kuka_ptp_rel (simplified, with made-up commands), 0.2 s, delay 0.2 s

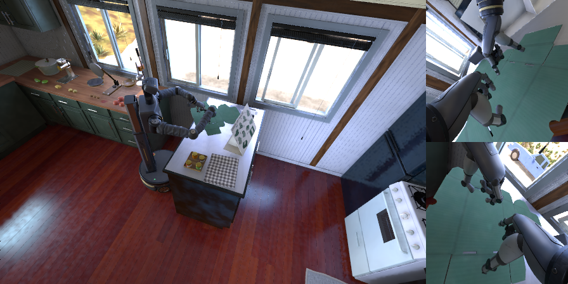R joints 83 27 -72 78 93 -70 -20, 608 -46 43, -2 -2 -100, 37 93 -3, 71, tips 15 -12 123, 15 103 124, 6 44 74, -10 40 66, -21 39 60. L joints 73 37 -66 117 46 -79 46, 546 65 51, 19 -1 -98, -88 44 -17, 23, tips 16 -20 107, 16 -73 107, 6 -44 74, -10 -40 66, -22 -39 59. Torso joints 610. Base. Camera 194 -1512 1327, 20 65 -73, 97 -25 4

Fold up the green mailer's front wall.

R: PTP_REL {A1 0.22, A2 -1.15, A3 0.01, A4 -1.66, A5 0.16, A6 -0.29, A7 -0.97}
R: GRIP(71.5)
L: PTP_REL {A1 -2.25, A2 0.71, A3 -0.96, A4 5.80, A5 -7.20, A6 -5.05, A7 8.29}
L: GRIP(24.2)
L: SET_middle({middle_x 0.0, middle_y -1.1, middle_z 0.0})
L: SET_ring({ring_x 0.0, ring_y 0.0, ring_z 1.2})
